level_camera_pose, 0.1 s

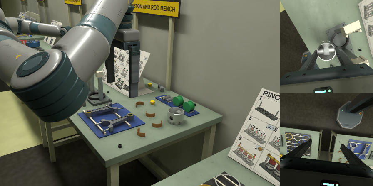R -52 253 673, 0 100 0, -53 0 85, 128. L -431 479 1458, 0 100 0, 95 0 31, 76. Base. Camera 604, 0 38 92, 100 -1 0
R487563418500600500447500585128 L392620614500600500595500531076 B500500500

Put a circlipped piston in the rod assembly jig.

L400621619501600500584500555066
